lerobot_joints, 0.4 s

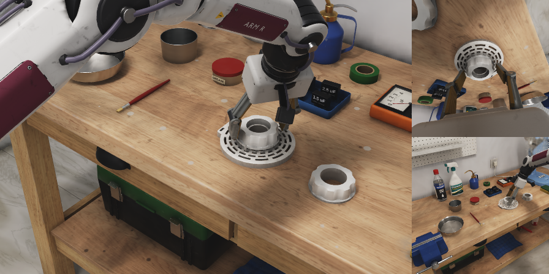R joints 11 58 60 27 55 -81, 738 -34 48, 22 33 -92, -82 57 1, 85. Camera -15 -525 685, 62 51 -60, 63 -78 0
{"j1.pos": 10.9, "j2.pos": 58.3, "j3.pos": 60.5, "j4.pos": 26.9, "j5.pos": 54.7, "j6.pos": -80.5, "grip.pos": 59}

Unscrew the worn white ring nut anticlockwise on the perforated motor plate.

{"j1.pos": 9.0, "j2.pos": 53.1, "j3.pos": 71.4, "j4.pos": 26.0, "j5.pos": 41.7, "j6.pos": -63.4, "grip.pos": 59}
